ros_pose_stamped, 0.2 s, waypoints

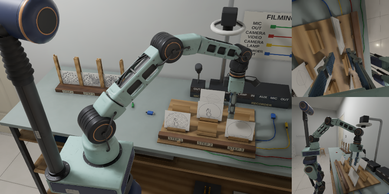R 378 -494 149, -12 2 -99, -99 6 12, 40. Base. Camera -667 -341 1021, 77 18 -61, 18 -98 -5
pose: {position: {x: 0.3783, y: -0.4941, z: 0.1493}, orientation: {x: 0.682, y: -0.728, z: -0.048, w: 0.039}}
gripper: {position: 0.0397}
base: {forward: 0.0000, left: 0.0000, turn_left: 0.000}

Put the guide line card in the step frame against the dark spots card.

pose: {position: {x: 0.3653, y: -0.5317, z: 0.1473}, orientation: {x: 0.672, y: -0.731, z: -0.083, w: 0.078}}
base: {forward: -0.0001, left: -0.0005, turn_left: 0.000}
